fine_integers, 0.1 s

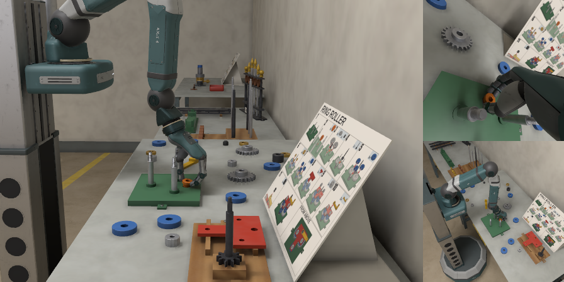R 414 -146 37, -16 6 -99, 90 -40 -17, 22, tips 15 27 124, 23 63 125, 6 65 125. Base. Camera 497 -1360 437, -2 97 -23, 100 2 1
41409,-14647,3697,-25100,-16386,1529,2202,1475,2704,12415,2338,6346,12473,590,6466,12525,0,0,0

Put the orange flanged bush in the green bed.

41367,-14603,3672,-25740,-16797,827,702,1552,4512,11915,2234,5611,12237,562,5501,12141,0,0,0
